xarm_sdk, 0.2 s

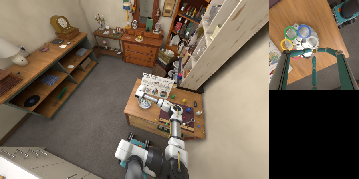R 544 141 914, 0 0 -100, -56 83 0, 30, tips 0 -22 199, 18 11 199, -19 11 200. Base. Camera 46 24 1971, 51 20 -84, 37 -93 0
arm.set_servo_cartesian([544.2, 141.2, 913.5, -179.8, 0.0, -145.8])
arm.set_gripper_position(146)
arm.move_thumb(0.0, -21.7, 199.2)
arm.move_index(18.4, 10.6, 199.4)
arm.move_middle(-18.5, 10.6, 199.7)
base.move(0.0, 0.0, 0.0)

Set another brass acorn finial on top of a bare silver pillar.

arm.set_servo_cartesian([541.2, 95.1, 926.3, -180.1, -0.8, -146.1])
arm.set_gripper_position(151)
arm.move_thumb(0.0, -22.0, 199.2)
arm.move_index(19.2, 11.0, 199.3)
arm.move_middle(-19.5, 11.0, 199.7)
